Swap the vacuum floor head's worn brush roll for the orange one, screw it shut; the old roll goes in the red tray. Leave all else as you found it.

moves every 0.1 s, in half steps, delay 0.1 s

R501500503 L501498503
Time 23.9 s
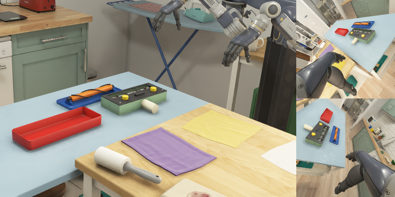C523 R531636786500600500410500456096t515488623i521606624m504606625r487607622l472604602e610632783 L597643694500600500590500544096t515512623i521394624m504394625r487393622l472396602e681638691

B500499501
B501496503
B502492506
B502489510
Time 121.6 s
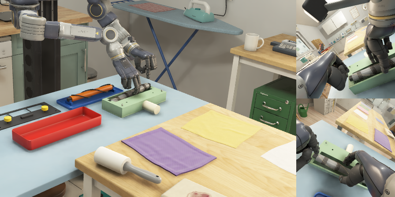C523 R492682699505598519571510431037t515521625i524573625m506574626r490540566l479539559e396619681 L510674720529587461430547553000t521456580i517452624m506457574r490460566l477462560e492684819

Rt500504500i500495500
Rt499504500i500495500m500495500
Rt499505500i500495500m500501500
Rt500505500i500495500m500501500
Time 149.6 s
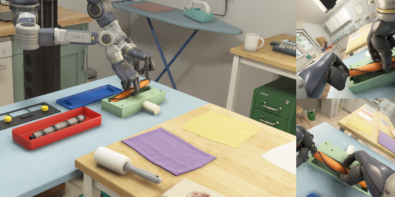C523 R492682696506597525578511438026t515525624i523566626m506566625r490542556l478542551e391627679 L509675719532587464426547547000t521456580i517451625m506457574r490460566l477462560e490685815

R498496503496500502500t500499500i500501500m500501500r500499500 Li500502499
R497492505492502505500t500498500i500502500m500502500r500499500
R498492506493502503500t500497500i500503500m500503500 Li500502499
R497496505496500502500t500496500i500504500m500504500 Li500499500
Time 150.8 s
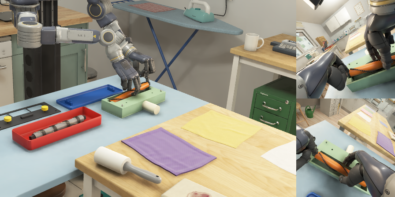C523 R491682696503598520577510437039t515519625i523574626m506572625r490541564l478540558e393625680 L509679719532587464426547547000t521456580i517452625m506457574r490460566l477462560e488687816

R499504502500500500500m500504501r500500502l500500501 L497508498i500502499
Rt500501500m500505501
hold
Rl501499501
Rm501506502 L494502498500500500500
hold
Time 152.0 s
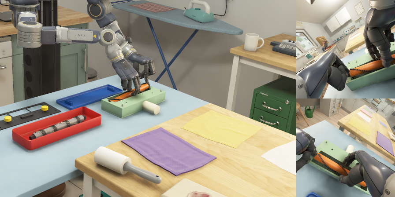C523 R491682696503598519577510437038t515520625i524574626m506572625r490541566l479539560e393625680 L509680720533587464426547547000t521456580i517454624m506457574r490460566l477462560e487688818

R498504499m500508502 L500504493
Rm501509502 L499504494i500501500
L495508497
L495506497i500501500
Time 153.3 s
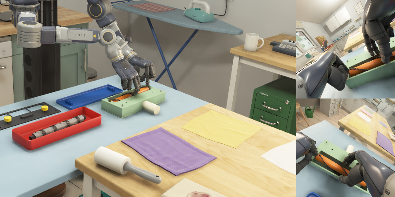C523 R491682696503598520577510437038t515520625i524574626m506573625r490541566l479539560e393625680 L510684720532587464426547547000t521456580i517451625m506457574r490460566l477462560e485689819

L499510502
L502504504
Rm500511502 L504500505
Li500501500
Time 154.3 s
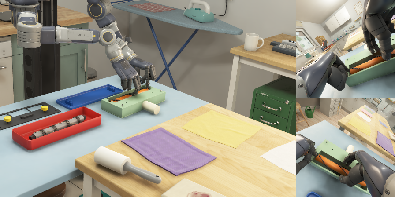C523 R491682696503598520577510437039t515520625i524574626m506573625r490541566l479539560e393625680 L510686720532587464426547547000t521456580i517453624m506457574r490460566l477462560e484690821

R489470495m500493499 L505454508502504501500
R475480491i500497499 L508464510506512502500
R460488481497502501500i500499500m500497499e461492490 L518474513515528502500
R446496473496502500500e448490488 L525480516523544505500
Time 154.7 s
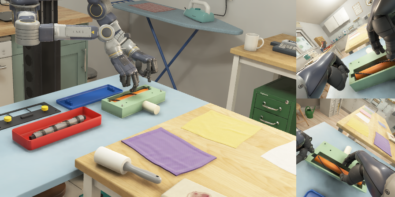C523 R489677695503598520577510437028t515526625i523568626m506570626r490541566l479539560e390623679 L512678722530588464427546551000t521456580i517453624m506457574r490460566l477462560e489686820

R429500462494502501500e432494488 L532484520529554507500
R413502454494502501500e412498489 L534484521531558508500
R405502452494502501500e406498495 L534484521531558508500
R403502451494500501500e402500502 L531484522531558508500
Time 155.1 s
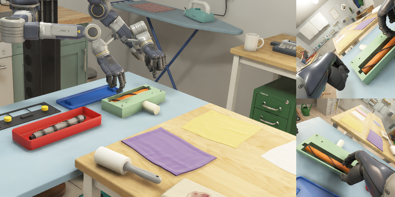C523 R474677687503599516576508435027t515526625i523568626m506568625r490541566l479539560e375621676 L518675726515596475451529582000t521456580i517453624m506457574r490460566l477462560e502675827

R405500449494502501500e405500508 L529484521530558509500
R406500450494502501500e405498515 L529484518526556507500
R405502452494502501500e405502523 L520488513520544506500
R405502452494502501500e411502529 L512490510516530505500
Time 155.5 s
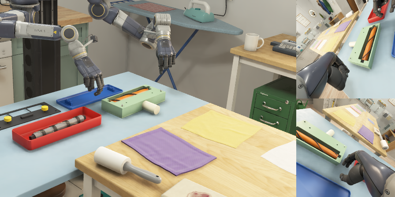C523 R453678675503599512575505434027t515526625i523568626m506568625r490541566l479539560e353621678 L525671731503600493489507599000t521456580i517453624m506457574r490460566l477462560e512660827

R406500450494502501500e415504534 L506494506508516503500
R405502449494502501500e418504540
R405504452494502501500
R406506450493502503500 L499498502500500500500
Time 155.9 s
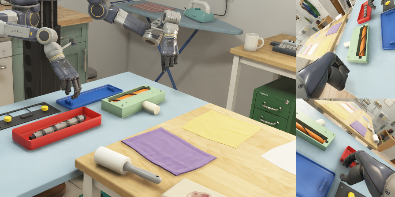C523 R433678664503600507574503433027t515526625i523568626m506568625r490541566l479539560e333622686 L527670732500600500504500600000t521456580i517453624m506457574r490460566l477462560e514655824

R408512451494502501500e438514546 L499498502
R410520452494502501500e445516546
R411526453493502500500e453518544
R418526457494502501500
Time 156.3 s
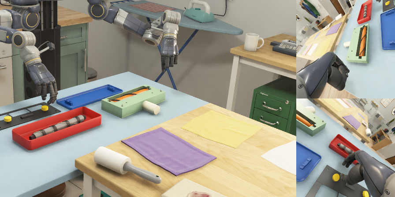C523 R412681653502600503573501432027t515526625i523568626m506568625r490541566l479539560e318625697 L527670732500600500504500600000t521456580i517453624m506457574r490460566l477462560e514655824

R433520467494502501500
R455514478
R478506491
hold
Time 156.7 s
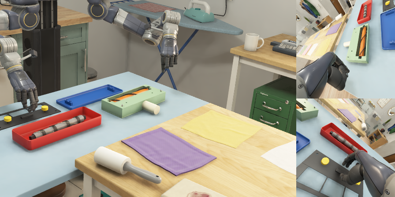C523 R398686645502600500572499431027t515526625i523568626m506568625r490541566l479539560e311629705 L527670732500600500504500600000t521456580i517453624m506457574r490460566l477462560e514655824

hold
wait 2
R499498502 Li500498501
Lt500499505i499492502m500500504
Lt498508529i499473505m499497520
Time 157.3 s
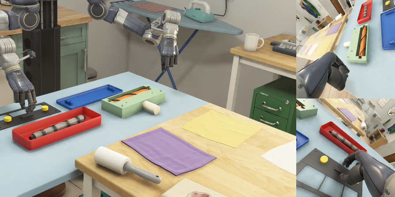C523 R397686645501600499572499431027t515526625i523568626m506568625r490541566l479539560e311629705 L527670732500600500504500600000t521456580i517453624m506457574r490460566l477462560e514655824

Lt496532543i502456503m499477542l501500500
Lt495550537i505454499m500445545
Lt496549516i505472497m500447530
Lt498527501i505482496m501464509
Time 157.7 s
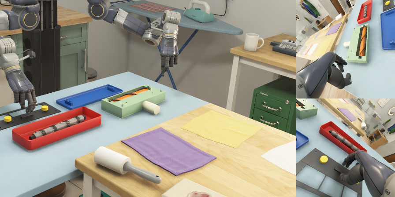C523 R397686645501600499572499431027t515526625i523568626m506568625r490541566l479539560e311629705 L527670732500600500504500600042t517481623i518412628m505436616r490460566l478462560e514655824

Lt499513497m501482500
hold
hold
hold
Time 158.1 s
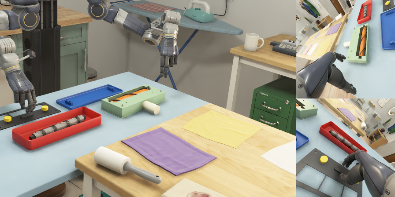C523 R397686645501600499572499431027t515526625i523568626m506568625r490541566l479539560e311629705 L527670732500600500504500600096t515511623i523394624m506396626r490460566l478462560e514655824

hold
R499518502t500506500i500493500m500495500 Lt500494501i500510501m500506499
R499538502 Lt500488501i500515501m500511499
R501536503i500493500m500495500e505516496 Lt500486501i500514501m500512500
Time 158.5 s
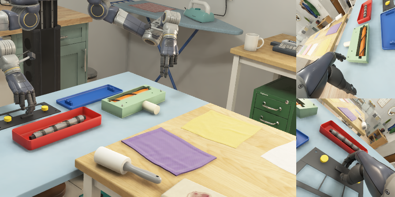C523 R397689645501600499572499431022t515528625i523565626m506566625r490541566l479539560e311630705 L527670732500600500504500600095t515509624i523400625m506397625r490460566l478462560e514655824

R501522503t500505500i500493499m500495500e501506498 Lt500487500i500512500m500513500
Rt500505500i500493500m500495500 Lt500487500i500512500m500513501
R498504503t500505500i500498500m500495500 Lt500487500i500511500m500512500
Rt500506499i500499499m500495500 Lt500498500i500499500m500504500
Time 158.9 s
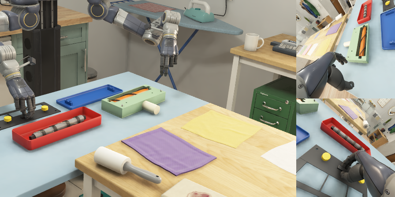C523 R397693645501600499572498431010t515534625i524558627m506560625r490541566l479539560e311633705 L527670732500600500504500600062t515492624i523417626m506414625r490460566l478462560e514655824

Rt500503499i500496499m500499500 Lt500493500i500501500m500502500r500500499l501499499
Rt501509497i499491498m500497498r500500499l500500499 Lt500498500i500503500m500503500r500500499
Rt502515494i498488496m499494496r500500497l500500497 Lt500496500i500505500m500505500r499500500
Rt502520492i497487495m499491495l501500497 Lt500501500i501500500m500502500r500500501
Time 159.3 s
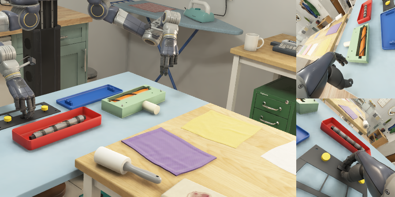C523 R397693645501600499572498431008t515535625i524557626m507558625r490540566l479539559e312633705 L527670732500600500504500600051t515486624i523420626m506419625r490460565l479461559e514655824

Rt502520493r500500497 Lt500492499i500503499m500503499r500500499
R498500503m500493497r499500497l501501497 Lt500498500i500502500m500502500r501500500
R498494503 Lt500495500i500504500m500503500
R499484502r500500497 Lt500502500i500500501m500501500r500500501
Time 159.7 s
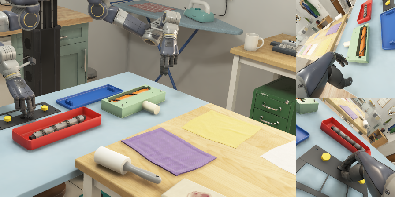C523 R397693645501600499572499431007t515535624i524557626m506558625r490540562l480539556e311633705 L527670732500600500504500600044t515482624i524423625m506422625r490460565l479461559e514655824

R499468502r500500497l500500498 Li500499500
R498448503 Lt500502500i500499500m500499500
R502432504t503519493r500501497l500500498e500460496
R521430511
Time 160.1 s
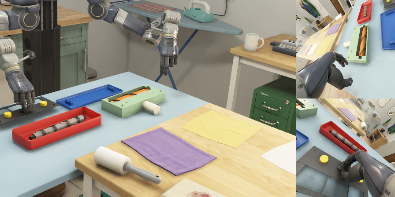C523 R397685645501600499572499431007t514535624i524557626m507558625r490540559l479540553e311630705 L527670732500600500504500600046t515483624i524423626m506423625r490460566l479461559e514655824

R544440521
R568464531500498500500r499501499l500501499
R587486539e547478452
R596498542500498500500e561480444
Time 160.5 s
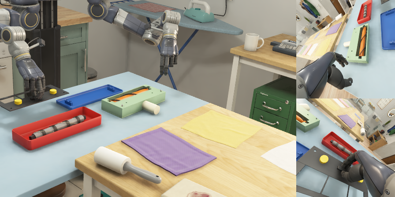C523 R408675649501600499573499431007t514535624i524556626m507558625r490542557l479540552e315622701 L527670732500600500504500600046t515484624i524423626m506423625r490460566l479461559e514655824

R600500544t504519493r500501499l500501499e572486442
R600498544500498500500e578486445
R599496546
R598496543498498499500
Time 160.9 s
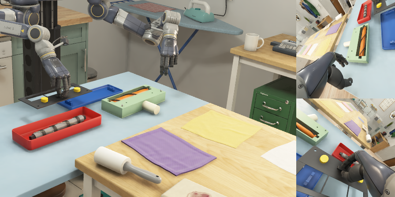C523 R430675658501600500574499432007t515535624i524557626m507558625r490542556l478541551e329618689 L527671732500600500504500600046t515484624i524423626m506423625r490460566l479461559e514655824

R598498543e595496458
R598500543500498500500e605494465
R598498543500498500500e605498472
R599498546e607502480
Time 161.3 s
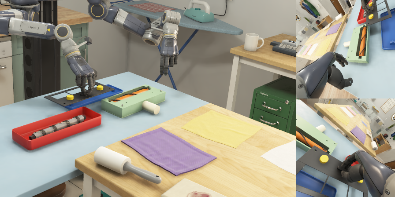C523 R452675667501600499574499433007t515535624i524557626m507558625r490542556l478541551e350617680 L527670732500600500504500600046t515484624i524423626m506423625r490460566l479461559e514655824

R599498546e609504489
R598496543500498500500e608502498
R596496542e607500506
R598498543498498499500e605502514
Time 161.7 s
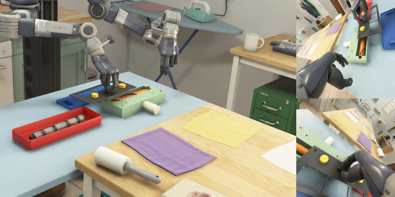C523 R474675676501600500575499434007t515535624i524557626m507558625r490542556l478541551e373617677 L527670732500600500504500600046t515484624i524423626m506423625r490460566l479461559e514655824

R596498542498498499500e600506521
R590498541e594510527
R579498536501498498500e583510529
R557498526e554508523
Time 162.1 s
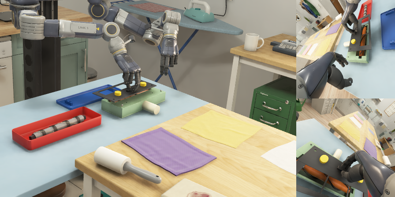C523 R495675685500600499576499435007t515535624i524557626m507558625r490542556l478541551e396618681 L527670732500600500504500600046t515484624i524423626m506423625r490460566l479461559e514655824

R533500516e537508516
R514506509e516506508
R502510504
R497508501
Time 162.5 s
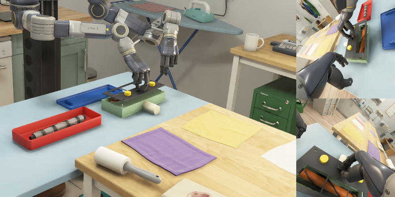C523 R502676688501600500576499435007t515535624i524557626m507558625r490542556l478541551e404619685 L527671732500600500504500600046t515484624i524423626m506423625r490460566l479461559e514655824

hold
hold
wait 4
L496498500
hold
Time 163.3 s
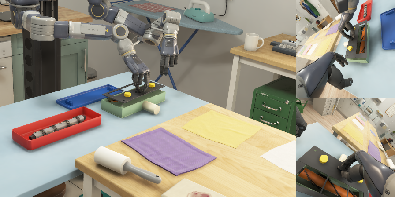C523 R502677688501600500576499435007t515535624i524557626m507558625r490542556l478541551e404620685 L527670732500600500504500600046t515484624i524423626m506423625r490460566l479461559e514655824

hold
hold
R498502496501506498500
R497508493502510497500
R498510496502508497500
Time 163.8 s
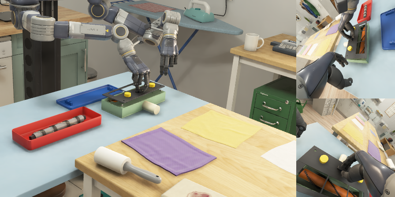C523 R502677688502600500575499434007t515535624i524557626m507558625r490542556l478541551e404620685 L527670732500600500504500600046t515484624i524423626m506423625r490460566l479461559e514655824

R497508501
R497506501
R497506501
R497508501
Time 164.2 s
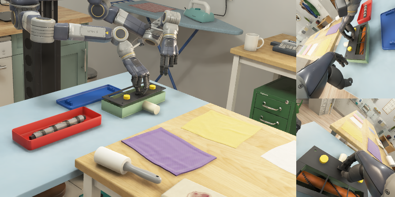C523 R502679687503600501573498431007t515535624i524557626m507558625r490542556l478541551e404621684 L527670732500600500504500600046t515484624i524423626m506423625r490460566l479461559e514655824

R497510501
R497508501
R497506501
hold
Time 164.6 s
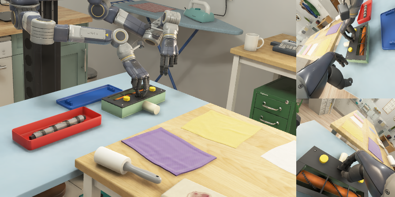C523 R502681687503600501573498431007t515535624i524557626m507558625r490542556l478541551e404623684 L527670732500600500504500600046t515484624i524423626m506423625r490460566l479461559e514655824

R497502501
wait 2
R497498501t502510497i499494498m499496498 Lt500502500i500498500m500498500
R497496501t500499500i500499500m500499500
Rt500498500i500502500m500502500
Rt500498500i500503500m500503500
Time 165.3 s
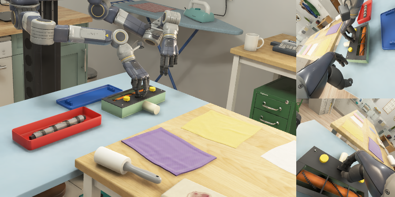C523 R502682687503600501573498431009t514534625i524557626m506558625r490542556l478541551e404623684 L527670732500600500504500600049t515485624i524421626m506421625r490460566l479461559e514655824

R497496501t500497500i500504500m500504500
R497492501t500493500i500509500m500508500r500499502l500499501
R499476502t500486499i499516499m500515500r500497503l501497503
R497464501t501484500i499518499m500517500r500498506l501498505 L497498501500498500500
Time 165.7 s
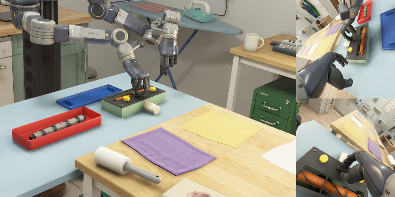C523 R502681687503600501573498431021t514529625i524564626m506565625r490542557l478541551e404623684 L527670732500600500504500600050t515485624i524421626m506421625r490460566l479461559e514655824

R496466500500496500500r500499504e496480500 L493500493500486500500
R493476496498488499500i500506500r500500503 L490500482500472500500
R489486491498472499500m500501500r500500502l500501503 L485502471500456500500
R485494486499456502500r500500502 L482504465500444500500
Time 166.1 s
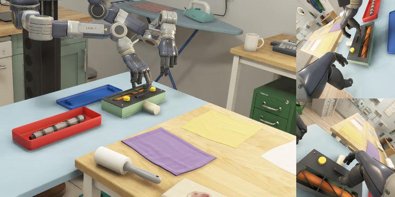C523 R502674687503600500577497437050t515515625i523579625m506580625r490540562l479539556e403619684 L526671729500600500489500599050t515485624i524421626m506421625r490460566l479461559e514655823

R481498481499442502500r500500502l500500503 L480504461499440497500
R480498480500434500500r500500502 L480504461499438497500
R478500479500432500500r500500502e468534487 L481502462500438500500
R479500477498430499500 L482502460500436500500
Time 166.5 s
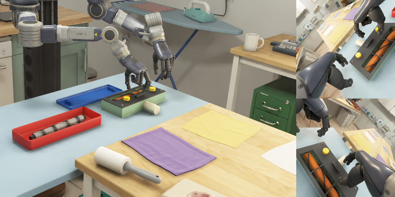C523 R498674683502600501597498476050t515514625i524579625m506579625r490540565l478539559e394624680 L522672721501600500446500584050t515485624i524421626m506421625r490460566l479461559e513655815

R481498478497430501500 L482504460498436499500
R480500480497430501500 L481504462498438499500
R478500482497430501500 L483504463500438500500
R478500482497430501500 L483504463500438500500e470474417
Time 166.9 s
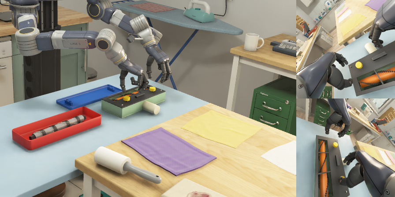C523 R494674678501600501596499527050t515514625i524579625m506579625r490540566l478539559e392632680 L519673712501600500414500551050t515485624i524421626m506421625r490460566l479461559e510652800

R480498483499432502500 L482504465498440499500e466472419
R481498481499436502500 L484502469498444499500
R485498486497450501500 L487502475500456500500
R488498493498464499500 L492500483500470500500
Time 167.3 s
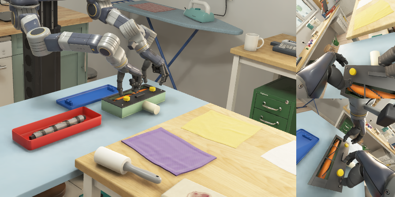C523 R490674673500600501573499569050t515514625i524579625m506579625r490540566l478539559e403632684 L515674704501600500400501509050t515485624i524421626m506421625r490460566l479461559e503647783

R492498497498480499500 L495498492500484500500
L497498501
R498500503499500502500
hold
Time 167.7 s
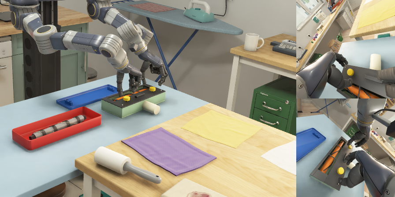C523 R489674672501600500563499577050t515514625i524579625m506579625r490540566l478539559e408631687 L514674703500600501400500499050t515485624i524421626m506421625r490460566l479461559e499645777

hold
hold
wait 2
R498498506 L501498503
hold
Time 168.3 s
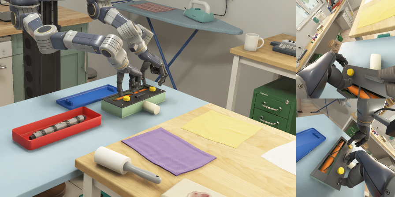C523 R489674672500600500564500577050t515514625i524579625m506579625r490540566l478539559e409630687 L514674703500600501400500499050t515485624i524421626m506421625r490460566l479461559e499645777

hold
hold
R497516505t500505500i500495500m500495500 L502516504t500494500i500505500m500505500
R498532506 L504532505
R500532504t500505500i500495500e502508504 L502532504i500505500
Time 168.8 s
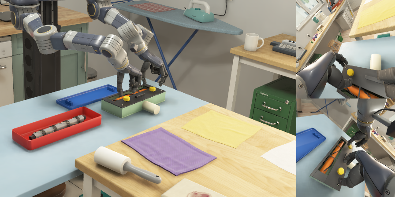C523 R489675673500600500564500577048t515515625i524579625m506578625r490540566l478539559e408631687 L515675703500600501400500499048t515485624i524422626m506421625r490460566l479461559e499646777

R500520504t500505500i500495500m500496500e502504504 L499522502t500496500i500506500m500504500
R498510503500502500500t500504500i500495500m500496500 L498510503498502499500t500497500i500506500m500504500
Rt500504500i500495500m500496500 Lt500497500i500506500m500504500
R498498503498502499500t500505500i500495500m500496500 L499498502500502500500t500497500i500506500m500504500
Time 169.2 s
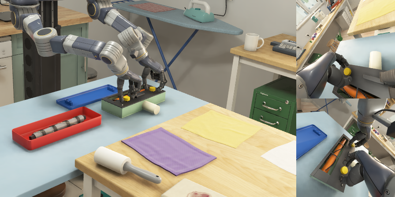C523 R489681673500600500564500577036t515521625i524572625m506572625r490540566l478539559e408633687 L515681703501600500400501500035t515478624i524429626m506428625r490460566l479461559e499649779

R498498503498504499500t500505500i500495500m500496500 L499498502500504500500t500496500i500506500m500504500
Rt500505500i500495500m500496500 L499498502i500506500m500504500
R498498503500502500500t500505500i500495500m500496500 L499500502500502500500t500496500i500506500m500504500
R498498503500504500500t499505500i500495500m500496500 L501500503500504500500t500496500i500501499m500504500
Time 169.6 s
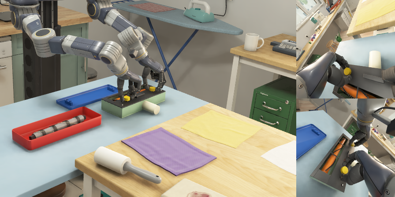C523 R489681673500600500566500575025t516526625i524566625m506567625r490540566l478539559e407634686 L515681703501600500400501502025t515475624i524436626m506432625r490460566l479461559e499649779

R498498503500506500500t499500499i500495500m500496500 L498500503500506500500t500499500m500504500
R498498503500508500500i500499500m500495500 L498500503500508500500t500501500m500504500
R498498503500516500500t500507498i500498499m500499499 L501498503500516500500m500504500
R499498502500536500500t501514497i499496498m500498498r500501498l501500498 L501498503500536500500t500497499m501500500
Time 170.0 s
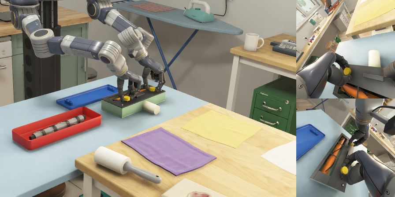C523 R489681673500600500569500573021t515526625i524562626m506564625r490540566l478539559e405634685 L515681703501600500400501506022t515474624i524436625m506437625r490460566l479461559e500650780

R498498503500558500500t502517496i499494498m500496498r500500497 L498498503500558500500t500490498i499503499m500502499r500500498l500500499e529510547
R498498503500576500500t502512498i499495499m499496499l501500497e429504474 L498498503499576502500t501488497i499504499m500502498r500500497l500500497
R500498504500586500500r500500497 L500498504499584502500t500491498m500504498
R498498506500586500500t503510498i499494498m499494498r500500497l501500498e449474484 L501498503500584500500t500491498i499505499r500500497
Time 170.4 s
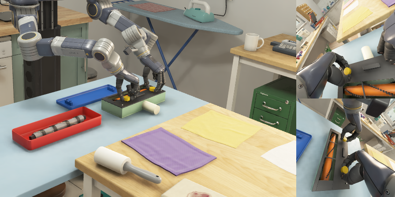C523 R489681673500600500592500540019t514530624i524562625m507565625r490540563l479539557e392636680 L515681703500600500411500545019t516472624i523437625m506438625r490460565l479461558e506652790

R498498506501582498500t503511497l500500498 L501498503500582500500t499491498i499506498m500505498r500500497l501499498
R497500505501580498500t504513496i499493497m500493497r500500497l500500498e493474496 L500498504500580500500t499489497i499507498m499506498l501499498
R497498505502582501500t504514496i499492498m500492497l500500498e511494502 L500498504500582500500t499488497r500500497l501499498
R497498505502584501500r500501497l500501498 L500498504500584500500l500500498
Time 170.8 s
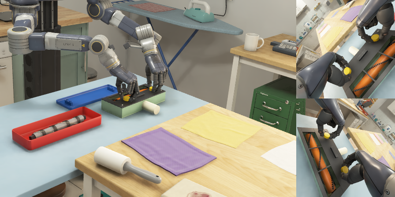C523 R489681673500600500598500479018t514531624i524562625m506565625r490540560l479539555e384630678 L515681703501600500453500588019t516471624i523437625m506438625r490460561l479460555e510655801

R498498506500590500500l500501498 L501498506501588503500r500500497l500500498
R500498504499596502500i498491497 L502498504501594503500
R500498504501600503500r499501499l500501499e582484528 L502498504500598500500i499508498r500499498l500499498
R498500503501602503500 L501498503500600500500
